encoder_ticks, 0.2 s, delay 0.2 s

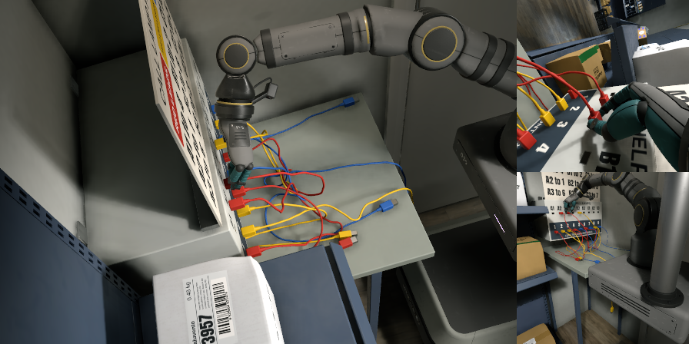R joints 30 54 40 41 13 75 -110, 638 -25 1102, 44 5 -90, -3 100 4, 2, tips 18 31 103, 14 52 105, 5 38 53. Torso joints 578. Base. Camera 574 484 1883, 2 -55 -84, -96 23 -17
2393,2664,2501,2518,2190,2905,792,2,18,31,103,14,52,105,5,38,53,578,0,0,2048

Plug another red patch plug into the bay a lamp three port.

2408,2644,2506,2562,2197,2875,788,0,18,30,103,14,52,105,5,38,53,578,0,0,2048
